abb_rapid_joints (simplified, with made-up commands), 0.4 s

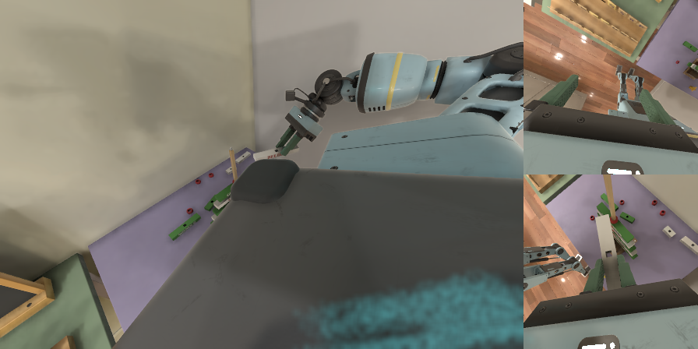R joints 83 128 -76 121 -44 57 -70, 262 -500 292, 41 45 -79, 74 -67 0, 25. L joints 11 140 36 87 141 -108 26, 371 344 609, 0 0 -100, 0 -100 0, 110. Torso joints 462. Base. Head -63 45. Camera 115 -72 622, 33 -63 -71, -89 -46 0
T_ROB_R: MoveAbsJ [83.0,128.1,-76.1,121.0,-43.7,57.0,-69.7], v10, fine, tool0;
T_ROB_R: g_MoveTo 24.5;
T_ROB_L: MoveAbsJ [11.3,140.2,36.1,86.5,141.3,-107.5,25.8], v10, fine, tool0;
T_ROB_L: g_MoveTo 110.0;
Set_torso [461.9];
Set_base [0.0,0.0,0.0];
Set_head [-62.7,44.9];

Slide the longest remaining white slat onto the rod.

T_ROB_R: MoveAbsJ [82.0,112.8,-56.4,117.5,-42.6,76.1,-68.0], v300, fine, tool0;
T_ROB_R: g_MoveTo 11.9;
T_ROB_L: MoveAbsJ [11.4,140.3,36.2,86.4,141.4,-107.6,25.8], v10, fine, tool0;
